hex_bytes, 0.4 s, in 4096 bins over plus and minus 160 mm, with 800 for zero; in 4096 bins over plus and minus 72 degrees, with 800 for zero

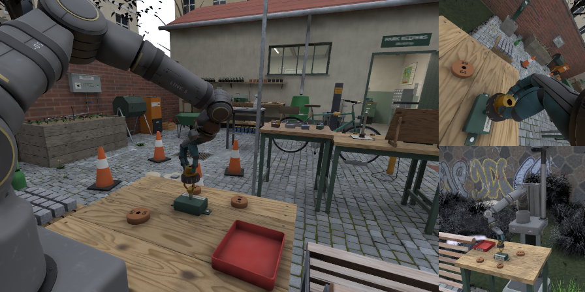R -83 222 600, 1 100 1, -71 0 70, 23, tips 17 21 104, 19 56 105, 4 57 105. Base. Camera 361, 0 25 97, 100 -2 0

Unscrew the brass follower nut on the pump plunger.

8007F08047FA7FF343E617F28027FB800800800800800800800800800
